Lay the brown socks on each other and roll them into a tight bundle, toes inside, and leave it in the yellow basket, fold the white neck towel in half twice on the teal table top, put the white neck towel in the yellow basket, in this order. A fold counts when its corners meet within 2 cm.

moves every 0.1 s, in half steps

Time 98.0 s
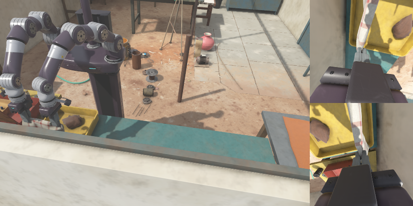C543 R345694421499599490484489402007e347601486 L383694414498599490516510598004e411601473

hold
hold
hold
hold
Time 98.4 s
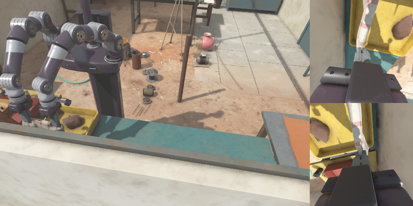C543 R345694421498599490484489402007e347601486 L383694414498599490516510598004e411601473

hold
hold
hold
hold
hold
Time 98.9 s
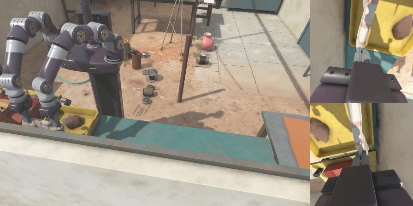C543 R345694421499599490484489402007e347601486 L383694414498599490516510598004e411601473

hold
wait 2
R502536477498500501500 L500536479497500500500
R502574456496500501500 L501574457496500501500
R499594456 L501592457
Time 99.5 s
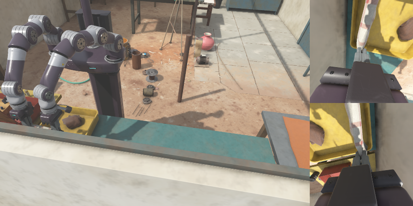C543 R345704415498599489484488402007e347609482 L383704409498599489516511598004e410608469

R499588474 L499588474
R501578504500500500500 L503578503
R505566530502498499500 L506566529500500500500
R510558552503500500500 L509558550503500500500
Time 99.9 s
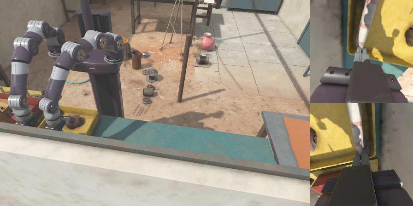C543 R346721416499600490484490402007e347621477 L384721410498599490516510598004e408620466

R510558565503500500500 L512558563504500499500
R512556566503500500500 L513558568504500499500
R512558566504500499500 L510560567504500499500
R510558565 L510558565
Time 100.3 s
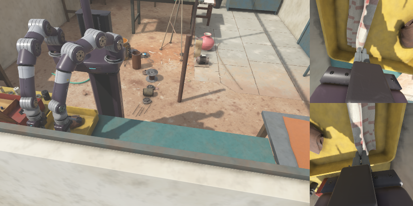C543 R348734430499600493484493402007e349623479 L386734424499600493516507598004e407622467

R510558565 L512558563
R509554560 L512554561
R508552556 L511552556
R508546546 L508546546
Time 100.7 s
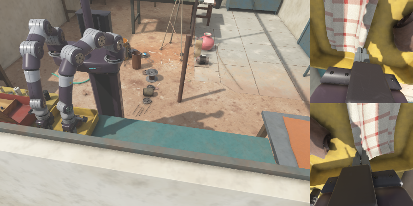C543 R350746442499600493484493402007e350627480 L388746436499600493516507599004e405627469

R507536536 L506538535
R503518519 L503518519
R501506510
L503498503
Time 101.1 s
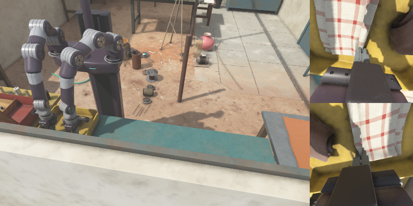C543 R350750446499600493484493402007e350630481 L388750439499600493516507599004e404630470

hold
hold
R500498500
R500500500 L501502502
R500506500 L500506500
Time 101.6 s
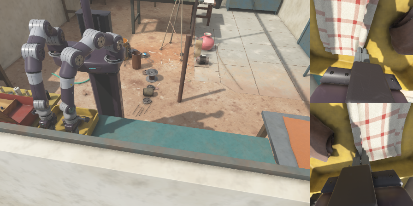C543 R350750445499600493484493402007e350631480 L388750439499600493516507599004e404630469

R499506498500500500522 L500506497500500500526
R499502496 L500504494
R500492494500500500522 L500494494500500500510
R502480499503500500500 L499480498503500500500
